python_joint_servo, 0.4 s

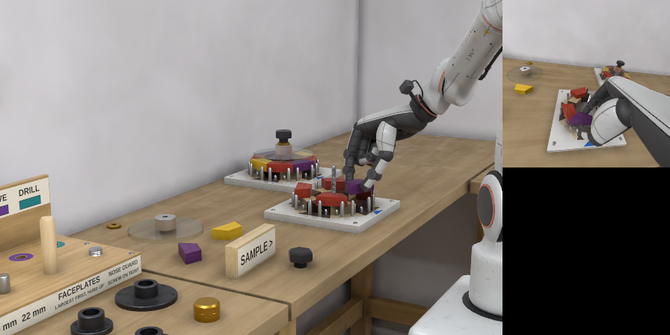R joints 53 -9 132 45 53 -76, 453 -222 93, 22 36 -91, 92 -39 7, 15, tips 21 40 176, 21 90 178, 10 64 89, -14 60 79, -31 60 73. Torso joints 398. Base. Camera -227 1308 503, 52 -83 -22, -85 -53 -1
arm.servo_j([0.931, -0.159, 2.305, 0.793, 0.923, -1.333])
arm.gripper.move(0.015)
arm.move_thumb(0.021, 0.040, 0.176)
arm.move_index(0.021, 0.090, 0.178)
arm.move_middle(0.010, 0.064, 0.089)
arm.move_ring(-0.014, 0.060, 0.079)
arm.move_little(-0.031, 0.060, 0.073)
torso.move(0.398)
base.move(0.000, 0.000, 0.000)

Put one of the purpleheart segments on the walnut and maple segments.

arm.servo_j([0.927, -0.157, 2.309, 0.800, 0.916, -1.335])
arm.gripper.move(0.000)
arm.move_thumb(0.022, 0.056, 0.173)
arm.move_index(0.023, 0.075, 0.174)
arm.move_little(-0.031, 0.059, 0.073)
